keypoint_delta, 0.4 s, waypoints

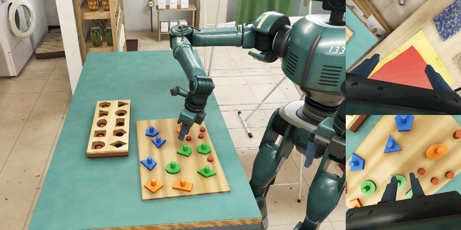R 38 686 967, -25 96 11, 41 0 91, 30. L 360 516 570, 0 100 0, 69 0 -73, 110. Base. Camera 755, 0 53 85, 100 0 0

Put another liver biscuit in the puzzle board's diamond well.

R586510435501499495497500497 L500500500 B500500500
